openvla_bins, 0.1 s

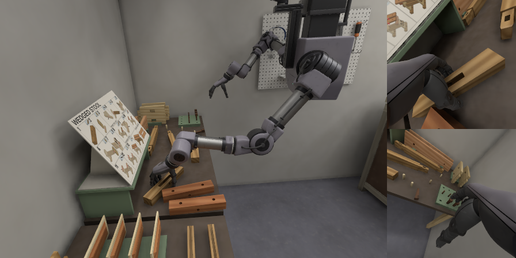R 182 -234 1467, 5 91 40, -98 -3 20, 96, tips 15 -12 123, 26 105 124, 5 106 125, -16 106 122, -40 102 103. L -126 243 936, 5 91 40, 88 16 -46, 66, tips 15 -6 124, 24 -87 125, 5 -88 125, -14 -88 122, -37 -88 109. Base. Camera 1416, -5 -91 -40

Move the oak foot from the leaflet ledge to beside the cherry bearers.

128 128 128 128 128 128 255 128 128 128 128 128 128 128 128 128 128 128 128 128 128 128 128 128 128 128 128 128 154 128 126 128 128 130 128 128 130 128 128 130 128 128 130 128 128 128 128
